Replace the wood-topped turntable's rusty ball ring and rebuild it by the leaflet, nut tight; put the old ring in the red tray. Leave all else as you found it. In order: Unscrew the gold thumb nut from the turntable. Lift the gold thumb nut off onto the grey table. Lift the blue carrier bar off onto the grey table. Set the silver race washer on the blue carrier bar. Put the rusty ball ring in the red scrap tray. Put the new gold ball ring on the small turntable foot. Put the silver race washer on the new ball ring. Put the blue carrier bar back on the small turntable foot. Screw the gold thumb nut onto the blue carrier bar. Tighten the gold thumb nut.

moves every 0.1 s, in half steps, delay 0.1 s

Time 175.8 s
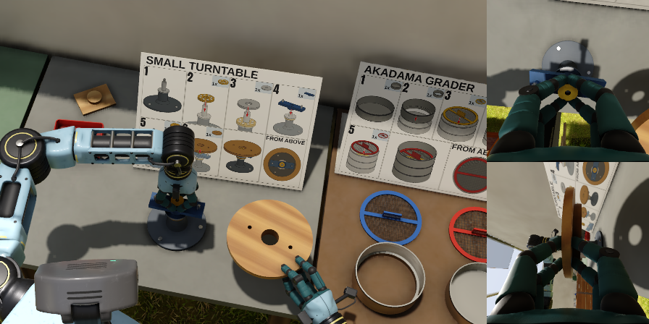C557 R560897436445489583494599509005t519489631i519510630m481510630r481490631e549908326 L497898477500600500600500490000t519506630i519492631m481492630r481508631e421847469

L498496498500568500500t499490495i500518491m500514493r500483491
L498496498500568500500t499489494i500520489m500515492r500481489
L498496498500568498500t499490495r500482491e498496500
L498494498500568498500
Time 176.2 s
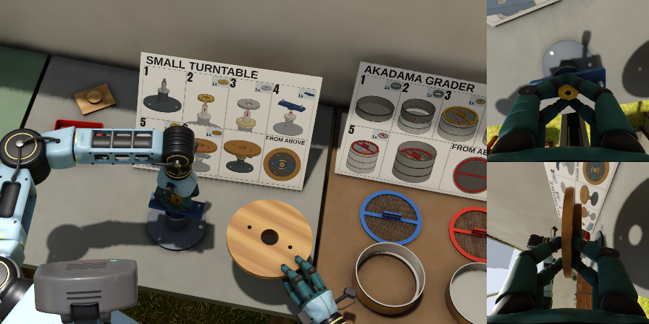C557 R560897436445489583494599509005t519489631i519510630m481510630r481490631e549908326 L497899477500600500589500455000t520503629i519491631m481497628r481506630e421847469

L498494498500568500500i500519490
L498494498502568500500
L498494498502566500500
L498494498500554500500
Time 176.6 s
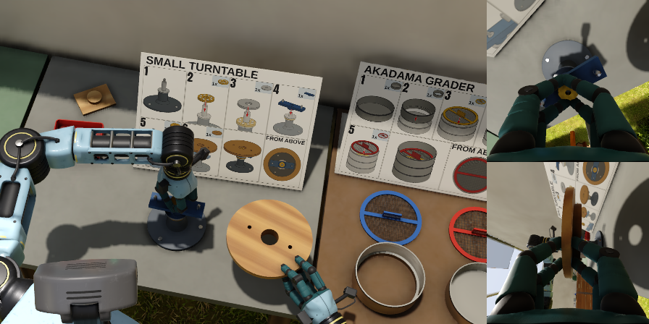C557 R560897437445489583494599509005t519489631i519510630m481510630r481490631e549908326 L497899477500600500567500426000t521498627i519491631m481499628r481507631e421847469

L498496498500542500500i500522489r500480489
L500496498500532500500
L500496498500526500500t497497499m500510495
L500498496500524500500
